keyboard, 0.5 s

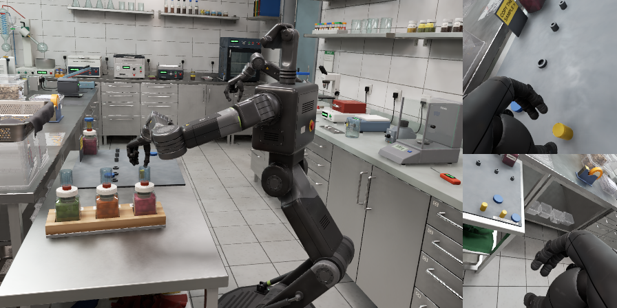R 27 282 2103, 0 100 0, -97 0 24, 30, tips 15 25 125, 24 69 126, 6 69 125, -10 40 66, -21 39 60. L -356 510 1657, 0 100 0, 85 0 -53, 39, tips 15 -20 125, 24 -74 125, 6 -74 125, -10 -40 66, -21 -39 60. Base. Camera 585, 1 26 96, 100 -5 0

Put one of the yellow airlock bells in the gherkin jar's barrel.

L> d3 f13 w4
